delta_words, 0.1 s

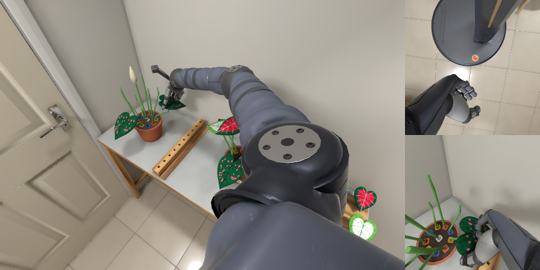R -175 602 744, -46 88 -9, 16 19 97, 59, tips 13 -1 124, 20 35 72, 4 111 126, -13 110 121, -19 34 62. L -51 1042 -416, 22 59 -78, 9 -80 -59, 21, tips 15 -29 124, 21 -64 125, 4 -65 125, -12 -65 122, -28 -67 109. Base. Head -56 49. Camera 1636, 0 75 66, 100 0 0

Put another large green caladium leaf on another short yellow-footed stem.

R down 4 near 1 close 15t499506501i500500500m500496501r500497501l500501500 L right 0 open 1t500500500i500500500m500500501r500500500l500500500 B500500500
